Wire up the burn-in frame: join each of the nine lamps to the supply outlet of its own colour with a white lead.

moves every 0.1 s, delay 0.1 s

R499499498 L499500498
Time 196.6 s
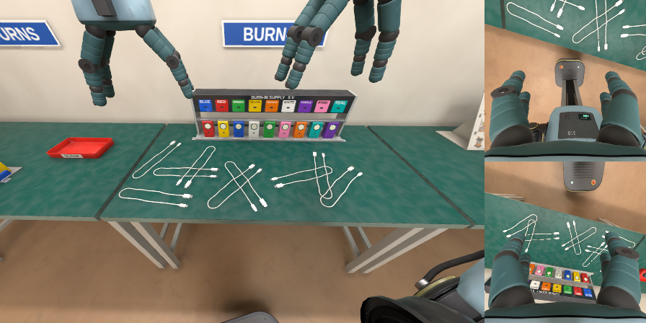C541 R531513314500600500402500478112t519434631i519566631m481566631r481434631e582496272 L460521320500600500598500522112t519566631i519434631m481434631r481566631e432494255 E486542

hold
R499499499501499502500
R500499500502496505500e506501496 L500499499
R500498501504494510500e512502492 L500499499
R500497501506491515500e517504487
R499495502508488519500e523506484
R498493503511484524500e527509480
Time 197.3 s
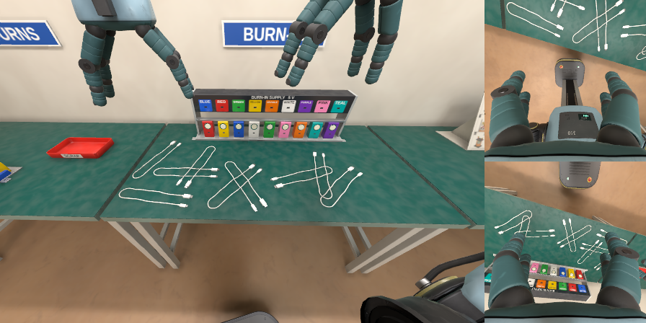C541 R530512315489599504405490471112t519434631i519566631m481566631r481434631e587497268 L460521320500600500598500522112t519566631i519434631m481434631r481566631e432494255 E486542

R497489504515482529500e532513477
R496485505519480534500e537518475
R496478505524479538500e540524474
R496471505529478542500e542531474
R497463505534479545500e543538476
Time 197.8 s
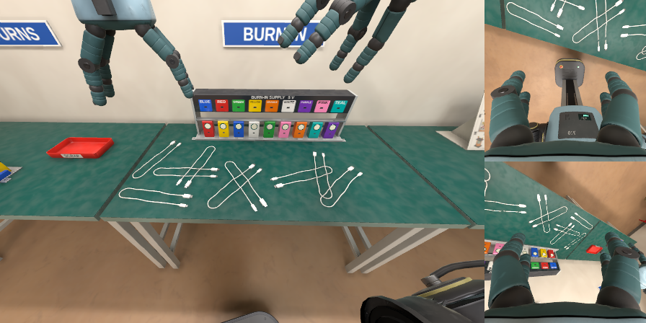C541 R528507318447583517425465444112t519434631i519566631m481566631r481434631e601504258 L460521320500600500598500522112t519566631i519434631m481434631r481566631e432494255 E486542

R499455504539481549500e543546479
R503447503543486551500e541552484
R508442505546492552500e536554488
R516442511547500549500e528549491
R526447520544511545500e521543493
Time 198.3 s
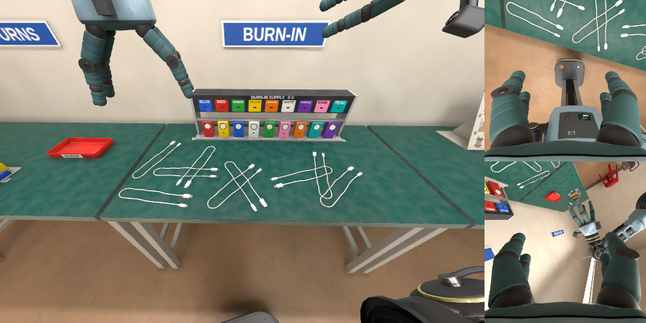C541 R528487320407519530465471411112t519434631i519566631m481566631r481434631e615522251 L460521320500600500598500522112t519566631i519434631m481434631r481566631e431494255 E486542

R537457531539522539500e517539495
R547473542531533533500e514538498
R551495552521542525500e511537503
R549522559510547515500e509537506
R540550562498548502500e507535510
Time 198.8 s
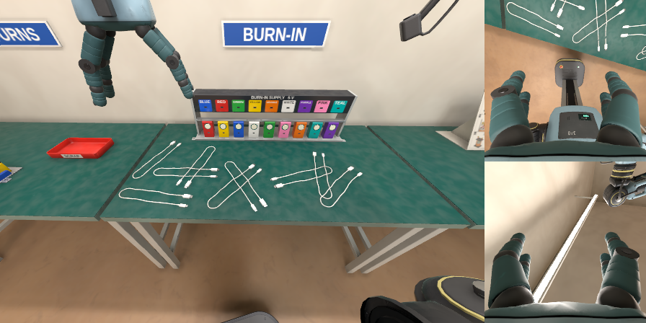C541 R544473335427458554443494418112t519434631i519566631m481566631r481434631e621537251 L460521320500600500598500522112t519566631i519434631m481434631r481566631e431494255 E486542

R526573556487542489500e504529512
R509588545479531478500e503524511
R495596530475518470500e501517509
R485604518471506465500e501515509
R479617508464495462500e500516516
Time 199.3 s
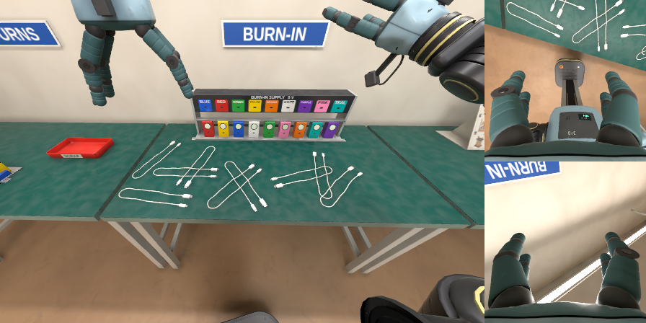C541 R553498354454475585413495452112t519434631i519566631m481566631r481434631e622545254 L459521320500600500598500522112t519566631i519434631m481434631r481566631e431494255 E486542

R470629493457484460500e498515523
R462632471453471458500e496512529
R456624444454458457500e494507531
R459606419457445459500
R467584401461436465500
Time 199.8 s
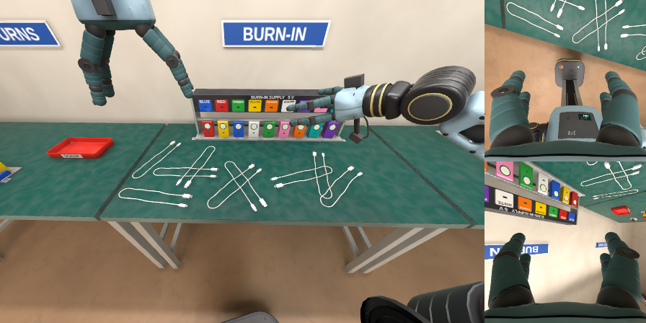C541 R540552348442553562431508428112t519434631i519566631m481566631r481434631e621550262 L459521320500600500598500522112t519566631i519434631m481434631r481566631e431494255 E486542

R487562404460441471500e489497532
R511543436460471474500e489488528 Le499498500
R530528477464505474500e489485524
R540520509472533471500e489482521
R545514524478547469500
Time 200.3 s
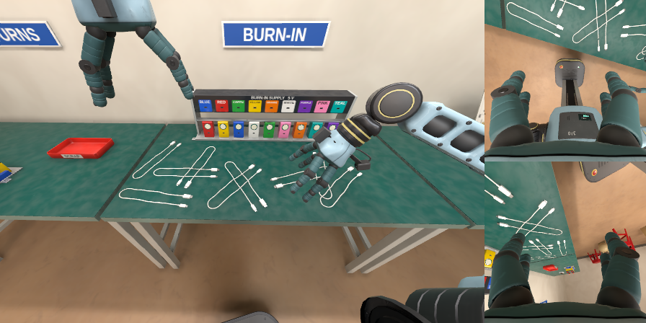C541 R537575320448585498475483405112t519434631i519566631m481566631r481434631e618550270 L460521320500600500598500522112t519566631i519434631m481434631r481566631e431494255 E486542

R543508527486549471500
R539504525491546474500
R536501522495543477500
R531500519497538480500
R527498516499534483500e495491507
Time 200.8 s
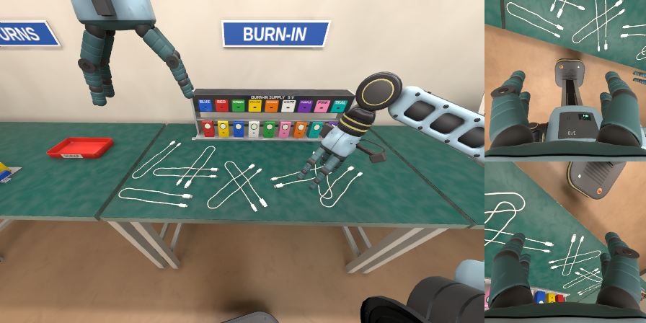C541 R554579329481598497421482441112t519434631i519566631m481566631r481434631e615544276 L460521320500600500598500522112t519566631i519434631m481434631r481566631e431494255 E486542

R522497513500528486500e495490506
R518497510501522489500e496491504
R513497506502516492500
R507498503
hold
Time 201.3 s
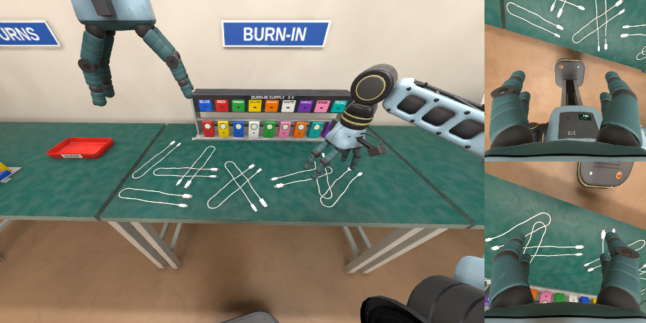C541 R564578334499600499403499476112t519434631i519566631m481566631r481434631e614541278 L460521320500600500598500522112t519566631i519434631m481434631r481566631e431494255 E486542

hold
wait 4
R499498498
hold
hold
R499499498
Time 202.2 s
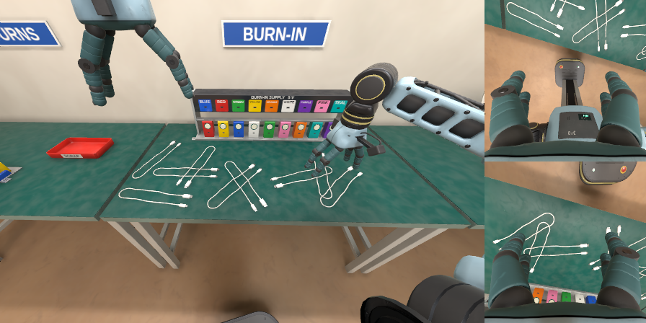C541 R565578334500600500403500478112t519434631i519566631m481566631r481434631e614541278 L460521320500600500598500522112t519566631i519434631m481434631r481566631e431494255 E486542

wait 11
L500500498
L503504499500501497500
L509510501498502493500
L517518503496503487500
L527526505494503481500
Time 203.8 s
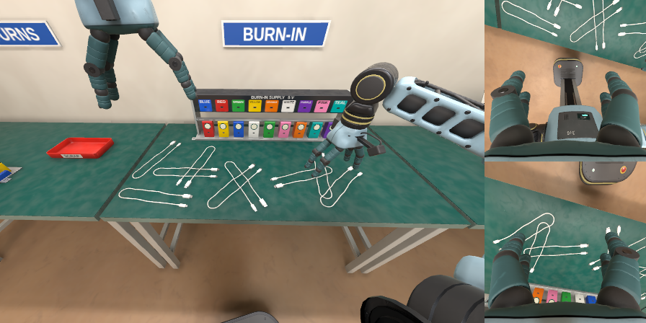C541 R565578334500600500403500478112t519434631i519566631m481566631r481434631e614541278 L462523321505600498598495521112t519566631i519434631m481434631r481566631e430495256 E486542

L538532505491503473500
L549534502488502466500
L558532498484500459500
L564524494480496452500e465538529
L565512491475492446500e460547529
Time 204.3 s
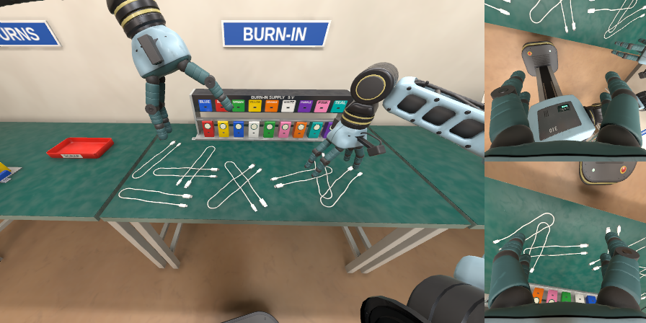C541 R565578334500600500403500478112t519434631i519566631m481566631r481434631e614541278 L482535321547586481588458523112t519566631i519434631m481434631r481566631e422504264 E486542

L561495491468487442500e456556527
L550478495461482439500e455563523
L532463503452477439500e454570518
L509454516444474439500e453577510
L483453531435472441500e454583502
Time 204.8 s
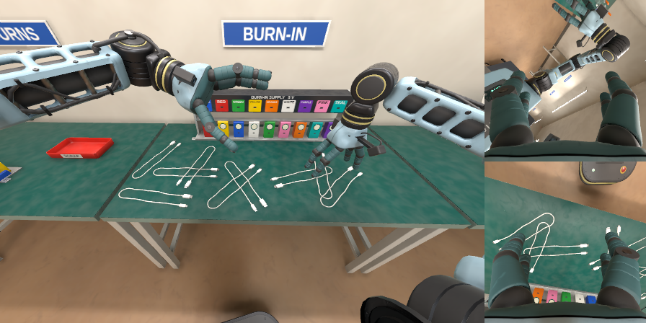C541 R565578334500600500403500478112t519434631i519566631m481566631r481434631e614541278 L503527320595514472530434569112t519566631i519434631m481434631r481566631e405527273 E486542

L457463545428473444500e456586492
Re499498501 L435483556422475448500e457586479
L419509559417478453500e461584468
L411539555413482457500e463579455
L412570544410485462500e466569444
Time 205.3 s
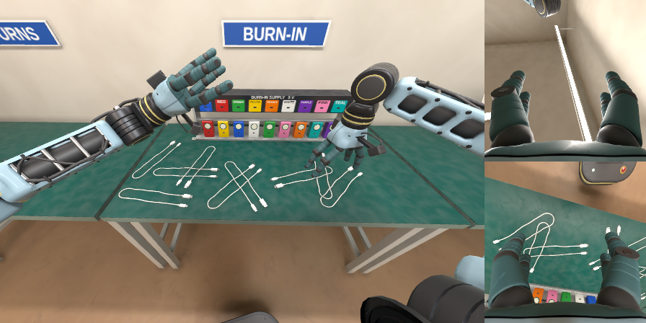C541 R565578334500600500403500478112t519434631i519566631m481566631r481434631e614541277 L484517339584451523482516597112t519566631i519434631m481434631r481566631e391552269 E486542

L423598528410486474500e469550439
L441614511417486494500e472523443
L455615497429487518500e477493458
L457602488444489540500e480468471
L447584481455493552500e485454482
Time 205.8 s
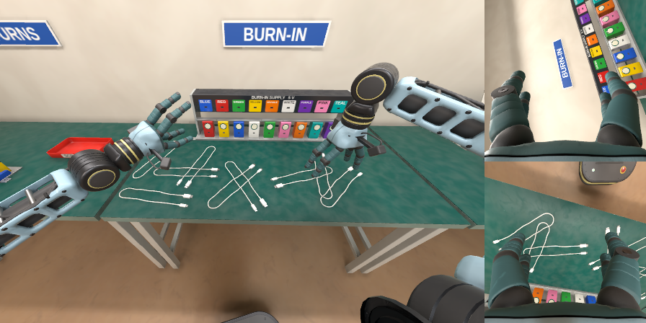C541 R565578334500600500403500478112t519434631i519566631m481566631r481434631e614540278 L458556351564499576473593524112t519566631i519434631m481434631r481566631e379569248 E486542

L433565472462496556500e488451484
Re499499501 L422548462465499553500e491453483
L417533453466500548500e493458479
L417521445466502542500e495464479
L422511439467502535500e497469479
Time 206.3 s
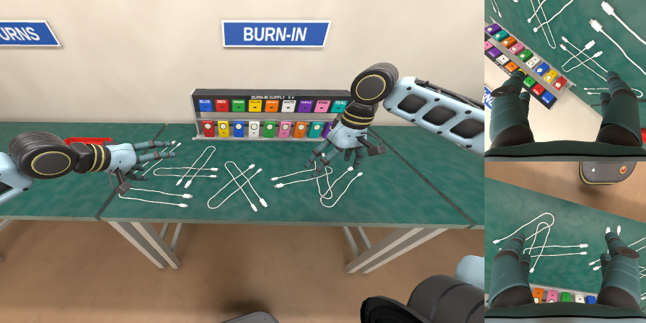C541 R565578334500600500403500478112t519434631i519566631m481566631r481434631e614540278 L427581337531575558415550481112t519566631i519434631m481434631r481566631e373549238 E486542

L429503435467503529500e498474479
L439496434469504523500e499479480
L448492436471505518500e499485481
L458489440474505513500e500487484
L466489447477504509500e500490486
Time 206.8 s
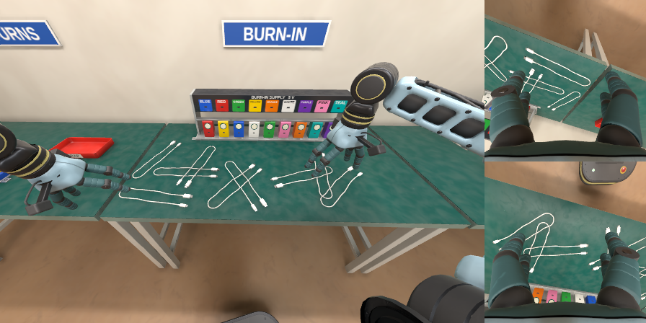C541 R565578334500600500403500478112t519434631i519566631m481566631r481434631e614540278 L403582312506597523404512475112t519566631i519434631m481434631r481566631e372542229 E486542

L473489454480504507500e500492488
L480490463484503505500e500495491
L486492472487503503500e500496494
L491494481e501496498
L495496490495501501500
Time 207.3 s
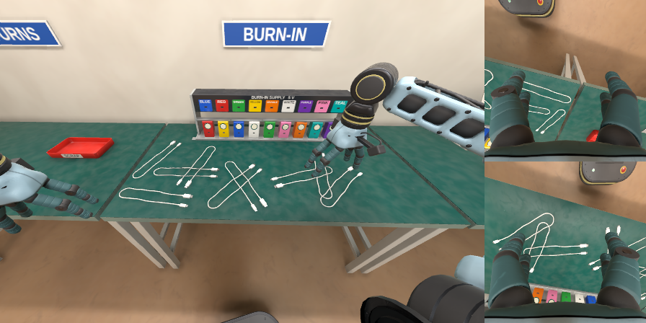C541 R565578334500600500403500478112t519434631i519566631m481566631r481434631e614540278 L395579297501600502403501478112t519566631i519434631m481434631r481566631e372540225 E486542

hold
hold
L500499499
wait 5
L500499498
hold
hold
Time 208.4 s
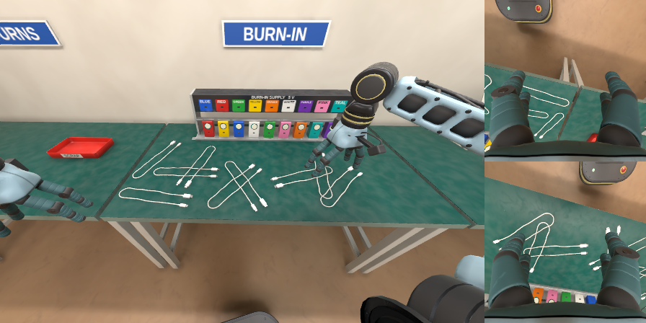C541 R565578334500600500403500478112t519434631i519566631m481566631r481434631e614540278 L394578296500600500403500478112t519566631i519434631m481434631r481566631e372540224 E486542

hold
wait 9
R493503495499496500500t500504500i500495500m500495500r500505500 Lt500495500i500505500m500505500r500495500
R485506491499491500500t500512500i500488500m500488500r500512500 Lt500488500i500512500m500512500r500488500
R474511486499484500500t500512500i500488500m500488500 Lt500488500i500512500m500512500r500488500
R465515481499478500500t500511500i500489500m500489500r500511500 Lt500489500i500511500m500511500r500489500
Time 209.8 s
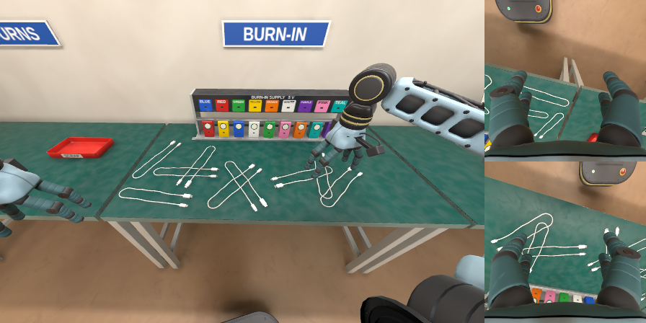C541 R563578333500600500403500475106t519439631i519561632m481561632r481439632e614540278 L394578296500600500403500478106t519561631i519439631m481439631r481561631e372540224 E486542

R457518477499473500500t500511500i500489500m500489500r500511500 Lt500489500i500511500m500511500r500489500
R452521474499469500500t500511496i500489498m500489498r500511498 Lt500489496i500511498m500511498r500489498
R449522472499467500500t500511491i500489493m500489493r500511493 Lt500489490i500511493m500511493r500489493
R448523471499466500500t500516483i500488486m500488486r500512486 Lt500484482i500513486m500513486r500487486
R447523471499466500500t500515484i500485483m500485483r500516483e475486526 L501500499t500486484i500516483m500516483r500484483
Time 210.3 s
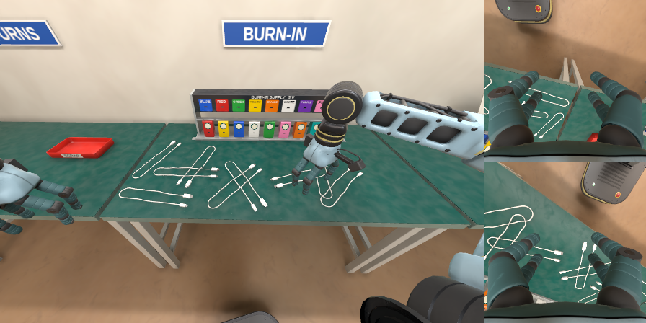C541 R545586324502600499421501439066t519460625i519542628m481542628r481458628e608537286 L394578296500600500403500478066t519540625i519458628m481458628r481542628e372540224 E486542

R447524471499466500500t500511488i500487486m500487486r500513486e471486528 Lt500489488i500513485m500513485r500487485
R447524471499466500500t500504495i500490489m500490489r500510489e465486530 Lt500496496i500510490m500510490r500490490
R447524471499466500500t500502498i500496496m500496496r500504496e460488531 Lt500497498i500503496m500503496r500497496
R447523471499466500500t500502498i500498497m500498497r500502497 Lt500498498i500502497m500502497r500498497
R447523471499466500500t500502499i500497499m500497499r500503499 Lt500498499i500502499m500502499r500498499
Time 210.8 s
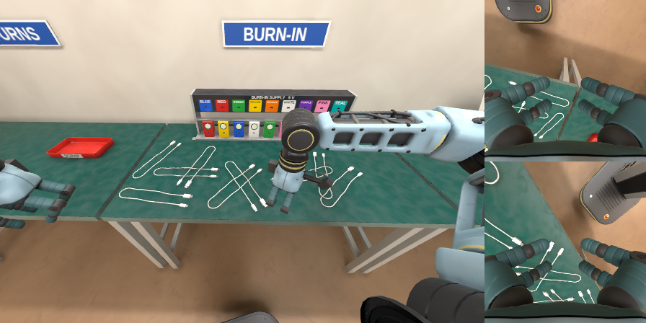C541 R524596314504600499455501411037t519473611i519527611m481527611r481473611e594532298 L394578296500600500403500478036t519526611i519474611m481474611r481527611e372540224 E486542

R447523470499466500500t500507496i500490495m500490495r500510495 Lt500494496i500510495m500510495r500490495
R447524470499466501500t500502499i500496499m500496499r500504499 Lt500498499i500503499m500503499r500496499
R447523471499466501500t500506497i500491495m500491495r500509495e441501523 Lt500501501i500499500m500499500r500501500
R447524471499466501500t500497501i500505501m500504501r500495501 Lt500503502
R447523471500465500500i500505501m500505501
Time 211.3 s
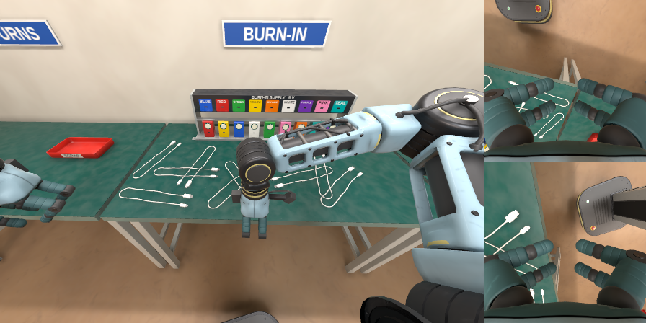C541 R504605303506600500499500400023t519480608i519519607m481519607r481481607e572531309 L394578296500600500403500478030t519523609i519477609m481477609r481522609e372540224 E486542

R448523471500466500500r500494502 Lt500501500
R450522472500468501500t500498501i500503501r500497501
R455520475500471501500
R462516479500476502500e455510500
R471513484500481501500
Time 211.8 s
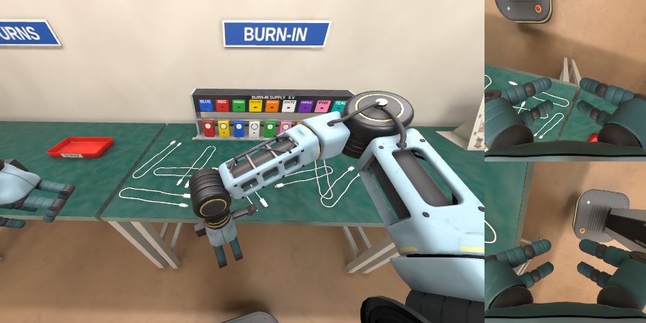C541 R484614293506600502541499409033t519475610i519525609m481525609r481475609e550536312 L394578296500600500403500478033t519525610i519475610m481475610r481525610e373540224 E486542

R482508489500487501500
hold
hold
hold
hold
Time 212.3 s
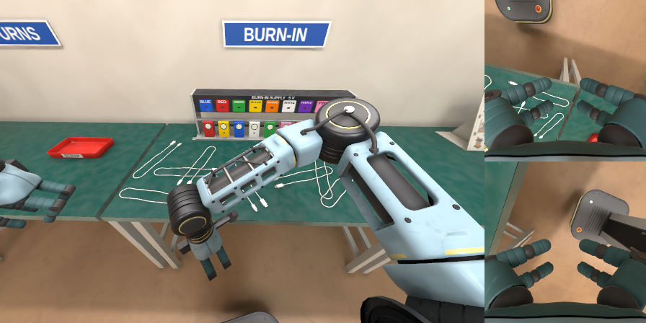C541 R478617290505600502554499416033t519475610i519525609m481525609r481475609e544537312 L394578296500600500403500478033t519525610i519475610m481475610r481525610e373540224 E486542

hold
hold
hold
R502500501
R503500501 L502499499
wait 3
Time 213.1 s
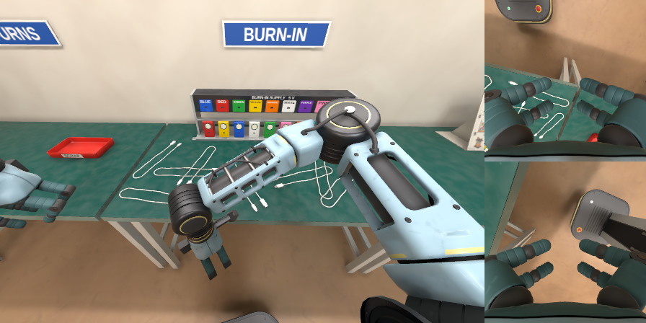C541 R479617291505600502554499416033t519475610i519525609m481525609r481475609e545537312 L395578296500600500403500478033t519525610i519475610m481475610r481525610e373540224 E486542

hold
B502499499
B508494496
B517488492
B526481487
B534476483
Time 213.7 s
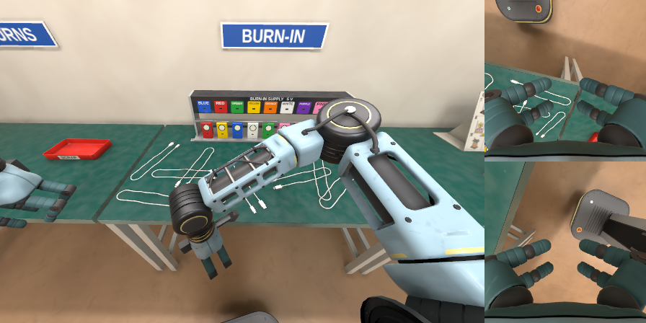C541 R479617292505600503554500416033t519475610i519525609m481525609r481475609e546537314 L395578296500600500403501478033t519525610i519475610m481475610r481525610e374540226 E486542

B541470479
B547466477
B551463474
B554461473
B556459472
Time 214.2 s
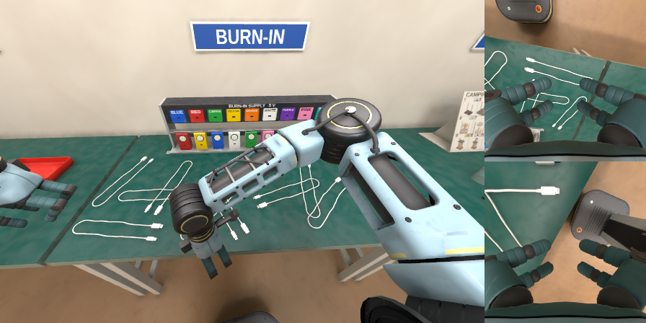C541 R479617291505600502554499416033t519475610i519525609m481525609r481475609e545537312 L395578296500600500403500478033t519525610i519475610m481475610r481525610e373540225 E486542

B556458472
B555459472
B552462473
B548466476
L500499498 B542470479
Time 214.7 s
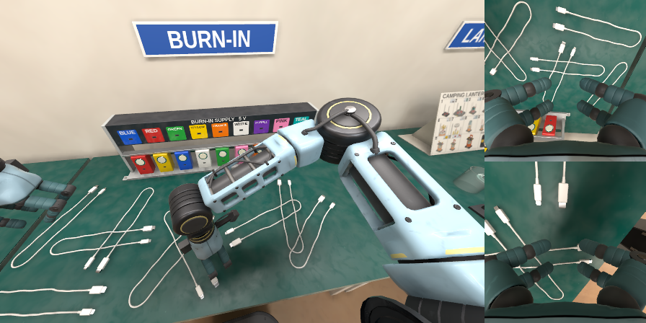C541 R478617290505600502554499416033t519475610i519525609m481525609r481475609e546537313 L395578295500600500403500478033t519525610i519475610m481475610r481525610e373540227 E486542

B536474482
B528479485
B520486490
B511493495
hold
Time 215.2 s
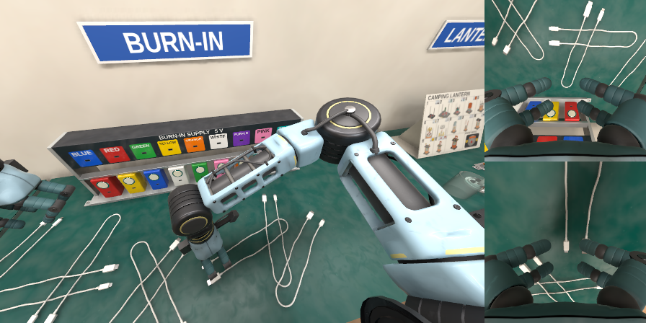C541 R478617290505600502554499416033t519475610i519525609m481525609r481475609e544537311 L394578295500600500403500478033t519525610i519475610m481475610r481525610e372540223 E486542

hold
hold
hold
hold
hold
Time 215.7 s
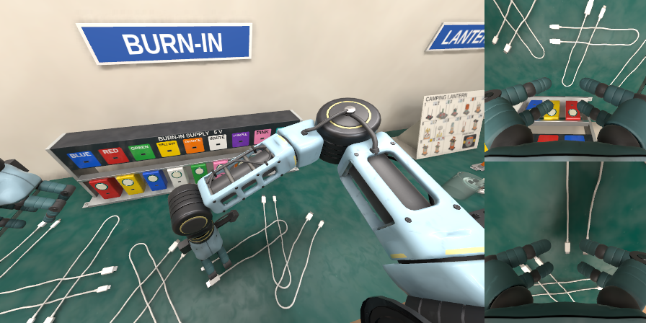C541 R479617291505600503554499416033t519475610i519525609m481525609r481475609e545537312 L395578296500600500403500478033t519525610i519475610m481475610r481525610e373540225 E486542

hold
hold
hold
hold
hold
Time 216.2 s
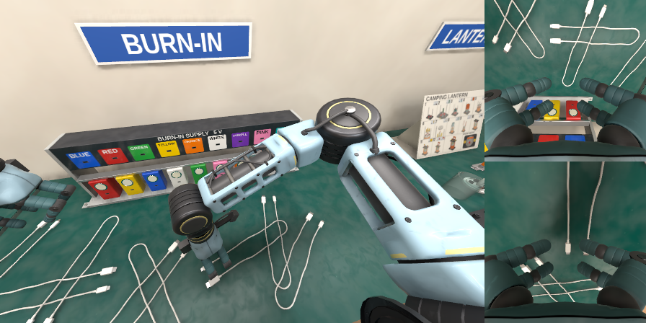C541 R479617291505600502554499416033t519475610i519525609m481525609r481475609e545537312 L395578296500600500403500478033t519525610i519475610m481475610r481525610e373540224 E486542

E508505
E527517
E548529
E556534
E544527
hold
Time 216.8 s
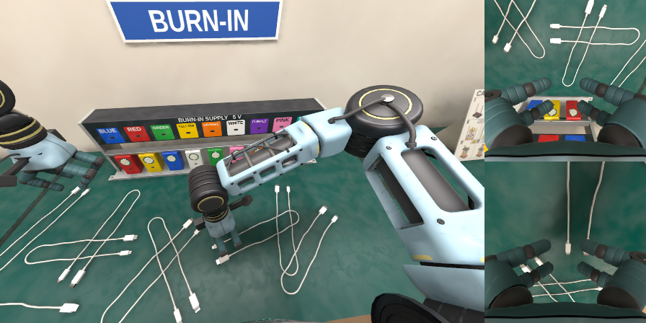C547 R490614295505600501538499408033t519475610i519525609m481525609r481475609e559535304 L408576315500600500400500495033t519525610i519475610m481475610r481525610e374537248 E497548

hold
hold
hold
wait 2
R504508498500500499500t500504500i500495500m500495500r500505500
R506516498501500498500
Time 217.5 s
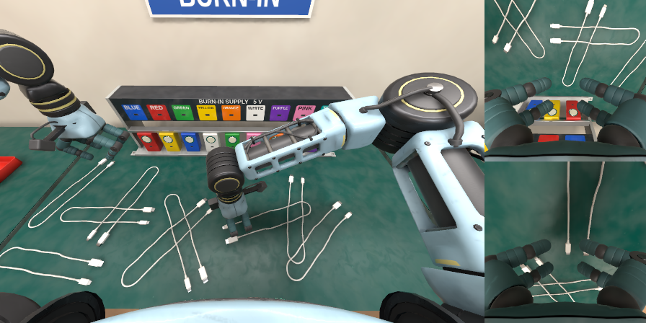C549 R494614296505600501533499405033t519475610i519525609m481525609r481475609e563534301 L413575320500600500400500501033t519525610i519475610m481475610r481525610e375537256 E500550

R509527497t500505500i500495500m500495500r500505500
R510532497501500498500t500506500i500495500m500495500r500505500
R509531497501500498500t500502499i500497499m500497499r500503499
R506527498502500497500t500507495i500489494m500489494r500511494
R504520499t500503498i500496498m500496498r500504498
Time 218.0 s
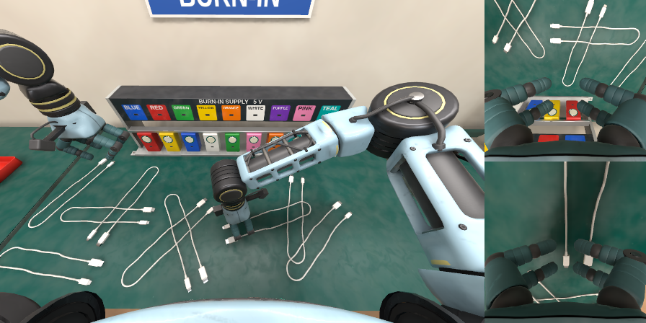C549 R497624295508600502533499405019t519482609i519518609m481518609r481482609e562539302 L413575320500600500400500501033t519525610i519475610m481475610r481525610e375537256 E500550

R502515499t500507497i500492495m500492495r500508495
R501511499t500499503i500503503m500503503r500497503
R501508499
hold
hold
